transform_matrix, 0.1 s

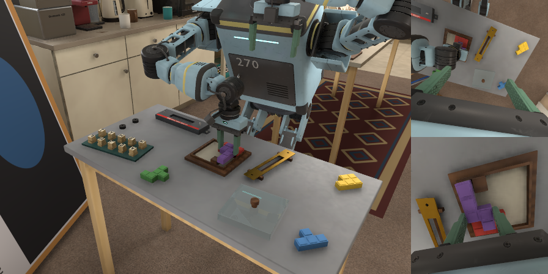R 414 38 54, 0 1 -100, -9 -100 -1, 51. L 392 150 398, 0 -1 -100, 0 100 -1, 110. Base. Camera 1265 483 629, -74 -47 -49, -54 84 0
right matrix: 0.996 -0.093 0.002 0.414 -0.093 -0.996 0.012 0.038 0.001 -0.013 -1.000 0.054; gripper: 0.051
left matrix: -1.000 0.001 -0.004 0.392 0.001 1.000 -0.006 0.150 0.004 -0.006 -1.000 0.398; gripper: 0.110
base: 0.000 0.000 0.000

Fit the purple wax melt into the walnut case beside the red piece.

right matrix: 0.996 -0.093 0.003 0.414 -0.093 -0.996 0.012 0.038 0.002 -0.012 -1.000 0.050; gripper: 0.046
left matrix: -1.000 0.001 -0.003 0.392 0.001 1.000 -0.006 0.150 0.003 -0.006 -1.000 0.398
